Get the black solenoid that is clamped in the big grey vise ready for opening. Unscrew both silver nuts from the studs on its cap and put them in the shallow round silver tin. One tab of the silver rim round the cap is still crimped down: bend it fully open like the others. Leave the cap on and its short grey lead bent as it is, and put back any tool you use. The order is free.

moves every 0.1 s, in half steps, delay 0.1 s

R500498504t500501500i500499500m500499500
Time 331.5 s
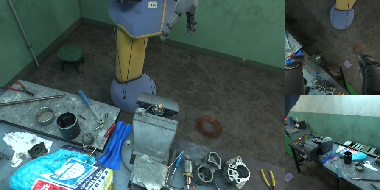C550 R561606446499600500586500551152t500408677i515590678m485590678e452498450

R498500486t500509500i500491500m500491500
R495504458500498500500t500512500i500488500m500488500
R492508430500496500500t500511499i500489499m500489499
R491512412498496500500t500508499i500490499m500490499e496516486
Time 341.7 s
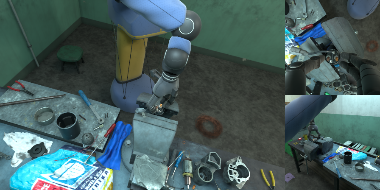C550 R539645359500600499579500562047t500465676i515534678m485534678e453532424

hold
hold
R500496504
R500496504
R500496504
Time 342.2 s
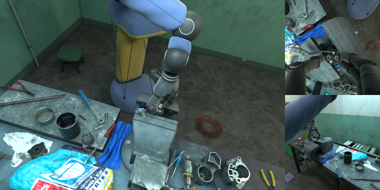C550 R539645359500600500579500561047t500464677i515534678m485534678e453532424

R500496504
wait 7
R506498510
R512500514502498500500
R516500509
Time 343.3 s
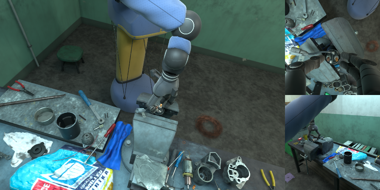C550 R539645360500600500579500561047t500464677i515534678m485534678e453532424

R520498499500500500500
R524498499
R524498503t500503499
R518496499t500504499
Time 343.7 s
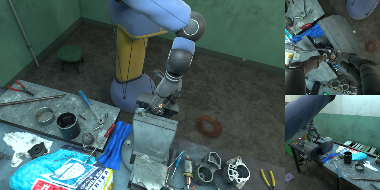C550 R543646360500600500579500562051t500461677i515534678m485534678e456532423

R508494492t500506499
R490496490t500506499
R474498493t500503500
R470498505t500499500e476504503
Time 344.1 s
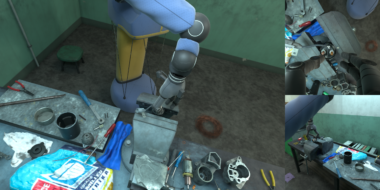C550 R544645358499600500578500562046t500465676i515534678m485534678e458532423

R477496517e478500505
R493496522
R505500520
R514498508
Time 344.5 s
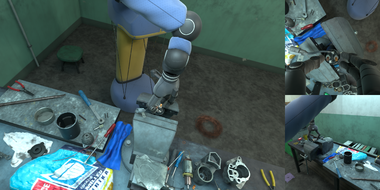C550 R539645360500600500578500562047t500464676i515534678m485534678e453532424

R518498499
R524498499t500502500
R524498501t500503500
R518496499t500505500
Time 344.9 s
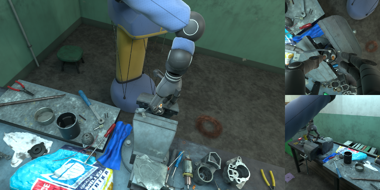C550 R542646360500600500579500562051t500461677i515534678m485534678e456532423

R510494492t500506500
R492496490t500506499
R474498493
R470496505t500500499
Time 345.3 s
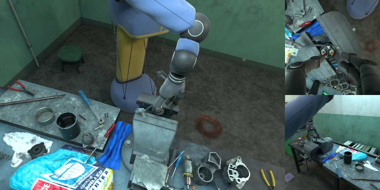C550 R544645358499600500578500562046t500465677i515534678m485534678e458532423

R477496517t500498500e476502505
R491496522e488500504
R505498520e500502498
R516498509e512504494
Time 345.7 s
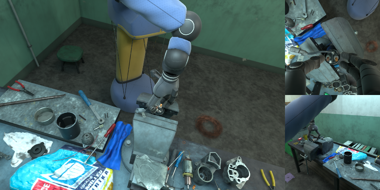C550 R539645360500600500578500562047t500465676i515534678m485534678e453532424

R520498499
R522498499t500502500
R524498501t500504500
R518496497t500505500
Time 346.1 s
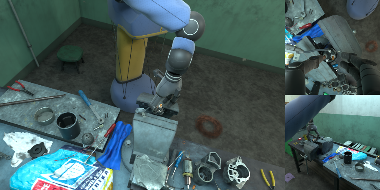C550 R542645360500600500579500562051t500460677i515534678m485534678e456531424

R510494492t500506499
R492496492t500506499
R474498493
R470498505t500499500
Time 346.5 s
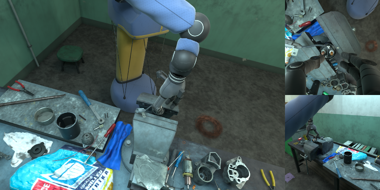C550 R544645358499600500578500562046t500465676i515534678m485534678e458531423

R475496517
R491496522
R507498518e502500500
R516500509
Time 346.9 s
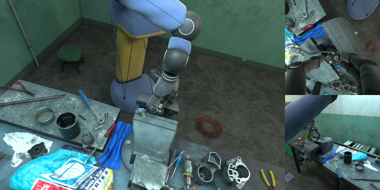C550 R539645360500600500579500562047t500465676i515534678m485534678e453532424

R520498499
R522498499t500502500
R524498501
R518496499t500505499
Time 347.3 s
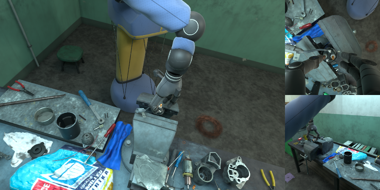C550 R542646360500600500579500562051t500460677i515534678m485534678e456531424

R508494492t500506499
R490496490t500507499
R474496493t500504500
R470496505t500499500
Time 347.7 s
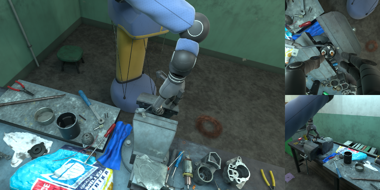C550 R544645358499600500578500562046t500465676i515534678m485534678e458532423

R477496517
R493498522
R507500520e500500500
R516500509
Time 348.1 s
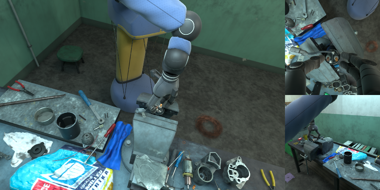C550 R539645360500600500579500562047t500464676i515534678m485534678e453532424

R518496499
R522496499
R524498501t500504500
R518496497t500505500
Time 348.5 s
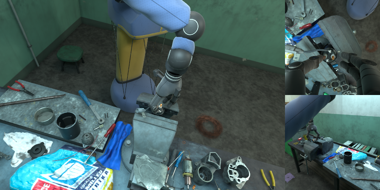C550 R542645360500600500579500562051t500460677i515534678m485534678e456531424

R508494492t500507499
R490496492
R474498493t500504499
R470496505t500499500
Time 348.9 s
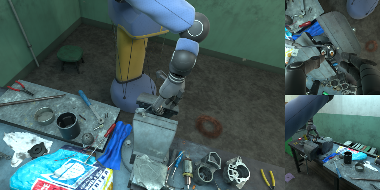C550 R544645358499600500578500562046t500466676i515534678m485534678e458532423

R477496517
R491498522
R505500518e500500500
R516498509t500499500
